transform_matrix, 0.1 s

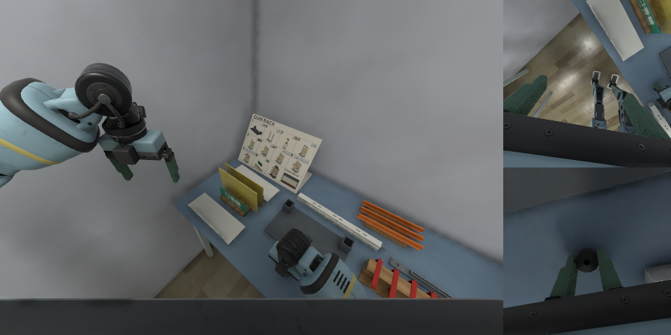R 305 -113 29, 0 0 -100, -65 -76 0, 29. L 416 253 400, -1 4 -100, -3 -100 -4, 110. Base. Head 0 43. Camera 121 0 708, 73 0 -69, 0 -100 0
right matrix: 0.758 -0.652 -0.002 0.305 -0.652 -0.758 0.004 -0.113 -0.004 -0.002 -1.000 0.029; gripper: 0.029
left matrix: 1.000 -0.027 -0.012 0.416 -0.026 -0.999 0.041 0.253 -0.013 -0.040 -0.999 0.400; gripper: 0.110
base: 0.000 0.000 0.000
head: -0.001 0.758

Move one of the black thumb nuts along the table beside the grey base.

right matrix: 0.758 -0.652 0.000 0.306 -0.652 -0.758 0.005 -0.113 -0.003 -0.004 -1.000 0.019; gripper: 0.000
left matrix: 1.000 -0.027 -0.011 0.416 -0.026 -0.999 0.041 0.253 -0.012 -0.040 -0.999 0.401
